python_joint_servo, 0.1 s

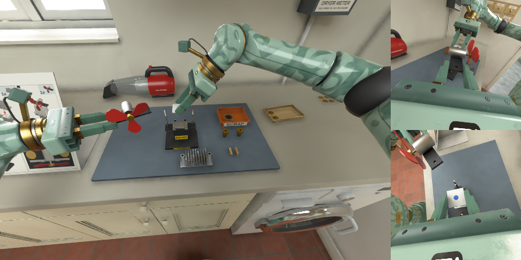R joints 100 27 -83 88 -88 76 -53, 517 11 1088, -3 64 -77, 100 0 -4, 39. L joints 17 44 4 124 -94 68 -58, 450 187 1100, 39 -91 -14, -92 -40 1, 32. Torso joints 315. Base. Head -5 46. Camera 155 -6 1352, 69 -6 -72, -8 -100 0
right.servo_j([1.740, 0.474, -1.446, 1.541, -1.539, 1.321, -0.925])
right.gripper.move(0.039)
left.servo_j([0.303, 0.761, 0.065, 2.168, -1.634, 1.190, -1.010])
left.gripper.move(0.032)
torso.move(0.315)
base.move(0.000, 0.000, 0.000)
head.move(-0.080, 0.802)

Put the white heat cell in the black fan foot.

right.servo_j([1.698, 0.451, -1.487, 1.518, -1.561, 1.311, -0.918])
right.gripper.move(0.000)
left.servo_j([0.302, 0.759, 0.067, 2.168, -1.631, 1.190, -1.012])
left.gripper.move(0.000)
